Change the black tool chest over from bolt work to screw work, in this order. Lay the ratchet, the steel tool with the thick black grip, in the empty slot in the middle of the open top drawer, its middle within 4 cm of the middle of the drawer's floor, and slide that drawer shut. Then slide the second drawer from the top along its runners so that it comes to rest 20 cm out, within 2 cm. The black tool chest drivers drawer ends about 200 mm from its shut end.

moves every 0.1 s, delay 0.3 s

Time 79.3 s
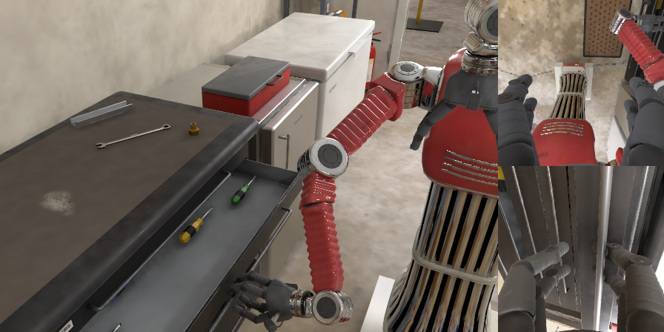C531 R493716446414530542474404513031t518476647i518524646m482524647r482476647e544648486 L596609435500600500410500544126t518574647i518426647m482426647r482574647e677566433

Ri500496500
hold
hold
Ri500496499
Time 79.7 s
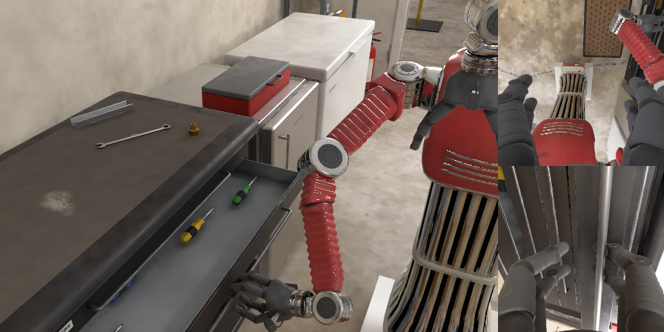C531 R493716446414530542474404513031t518476647i518524646m482524647r482476647e544648486 L596609435500600500410500544126t518574647i518426647m482426647r482574647e677566433

Rm500496499
hold
hold
hold
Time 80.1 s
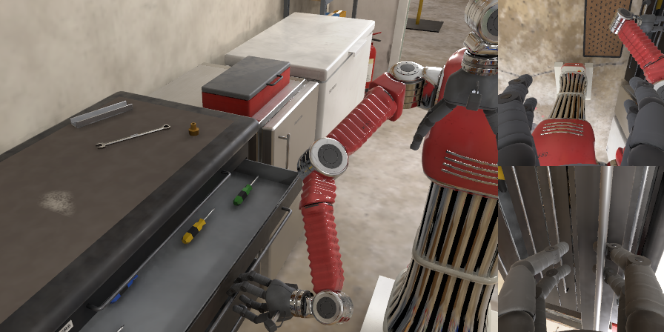C531 R493716446414530542474404513032t518476647i518524647m482524646r482476647e544648486 L596609435500600500410500544126t518574647i518426647m482426647r482574647e677566433

hold
hold
hold
hold
